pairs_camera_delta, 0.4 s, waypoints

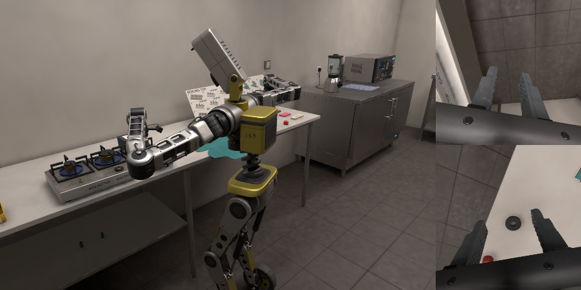R 335 -229 1993, 3 92 38, -97 -6 22, 60. L -315 74 1279, 3 93 37, 36 34 -87, 30. Base. Camera 702, -3 -93 -37

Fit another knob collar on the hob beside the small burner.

R: position x=+32 y=+66 z=+124 rotation rx=+11.2 ry=+10.0 rz=-0.1 grip=+3 | L: position x=+0 y=+0 z=+0 | base forward=+0 left=+0 turn_left=+0.0
